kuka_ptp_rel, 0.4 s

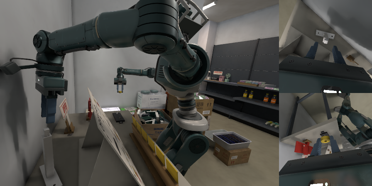R joints 58 64 -58 82 -68 91 -90, 449 -326 150, -16 56 -81, -96 -27 0, 28. L joints 119 64 -124 88 -83 82 -107, 487 434 212, 5 8 -100, 79 -61 -1, 48. Torso joints 414. Base. Camera 189 772 377, 8 -98 -20, -99 -9 7

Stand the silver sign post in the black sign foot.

R: PTP_REL {A1 0.06, A2 -0.06, A3 0.00, A4 -0.11, A5 -0.02, A6 0.07, A7 -0.01}
R: GRIP(22.4)
L: PTP_REL {A1 -1.51, A2 -0.11, A3 -0.26, A4 -0.64, A5 -0.33, A6 -1.41, A7 0.68}
